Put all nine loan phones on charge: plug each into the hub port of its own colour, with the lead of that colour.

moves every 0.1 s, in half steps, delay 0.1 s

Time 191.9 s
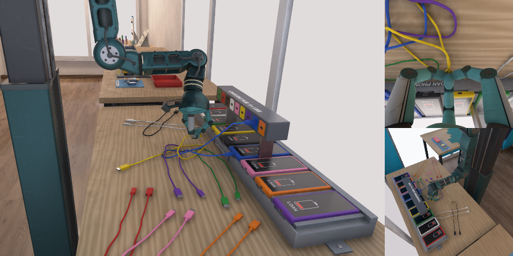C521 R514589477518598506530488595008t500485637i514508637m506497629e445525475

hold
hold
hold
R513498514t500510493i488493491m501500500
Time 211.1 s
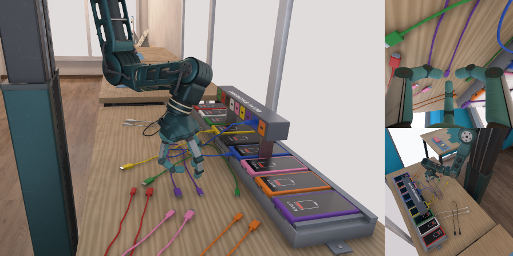C521 R511587413529596496595471509032t500478636i520511637m476514652e462531457

R567498485522472507500
R566504496517478505500
R562510508512486504500
R555514519505492502500
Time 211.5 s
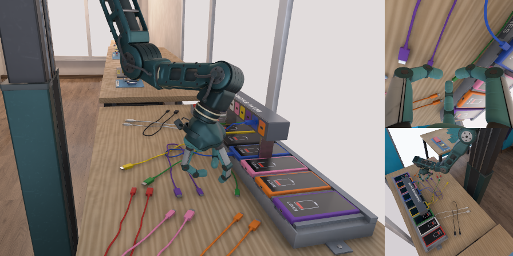C521 R525588412524596514594473522032t500478636i520511637m476514653e477523447

R548516523
R535522522
R525524517
R513524508
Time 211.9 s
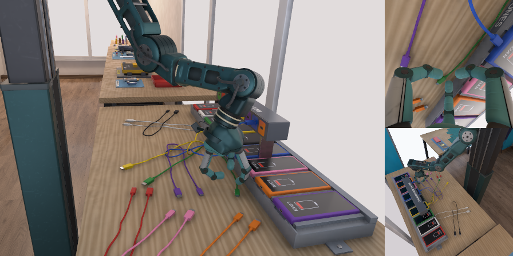C521 R534592416523596516593474524032t500478636i520511637m476514653e484519447

R505522502
R500514500
R497506499
R488504496
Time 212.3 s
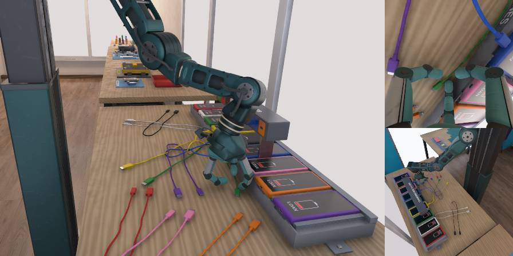C521 R535595416523596515593473524031t500478636i520511637m477513652e485518446

R478504493
R473504490m499501501
R471502489
R471502489m498501501
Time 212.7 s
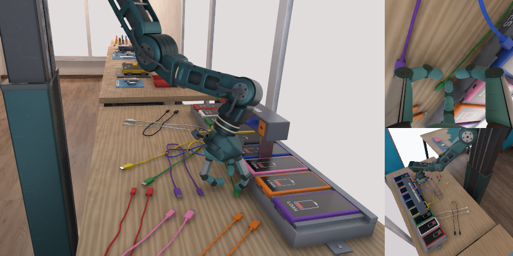C521 R532595415524596515593473524031t500478636i520511637m476514652e481521447

R473504488
R473504490
R473504490m500500501
R471504491m501499500
